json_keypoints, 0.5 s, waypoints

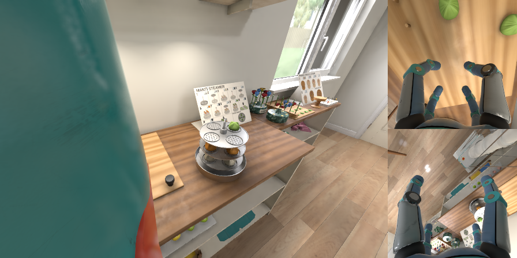R 412 -74 550, 0 0 -100, 0 100 0, 126, tips 0 -73 123, 72 0 123, 0 72 123, -72 0 123. L 10 609 123, 0 -1 -100, -46 89 -1, 61, tips 0 37 123, 37 0 123, 0 -37 124, -37 0 124. Base. Head 60 32. Camera 120 78 471, 42 74 -53, 87 -50 0
{"right": {"points": [411.9, -73.6, 670.3, 411.6, -146.6, 550.3, 411.5, -0.5, 550.3], "thumb": [0.0, -72.6, 123.2], "index": [72.4, 0.0, 123.3], "middle": [0.0, 72.4, 123.3], "ring": [-72.4, 0.0, 123.3]}, "left": {"points": [10.1, 609.5, 243.1, -8.5, 644.4, 122.8, 28.5, 572.7, 123.4], "thumb": [0.0, 37.1, 123.4], "index": [37.3, 0.0, 122.9], "middle": [0.0, -37.0, 123.7], "ring": [-37.1, 0.0, 123.6]}, "base": [0.0, 0.0, 0.000], "head": [1.048, 0.557]}

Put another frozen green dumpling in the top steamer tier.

{"right": {"points": [412.0, -73.5, 670.3, 411.7, -146.5, 550.3, 411.6, -0.4, 550.3]}, "left": {"points": [-115.7, 642.9, 196.7, -144.9, 670.9, 76.7, -88.4, 613.2, 76.7], "thumb": [0.0, 37.2, 123.4], "index": [37.4, 0.0, 122.8], "middle": [0.0, -37.1, 123.6], "ring": [-37.2, 0.0, 123.6]}, "base": [-0.1, 0.0, 0.000], "head": [1.046, 0.558]}
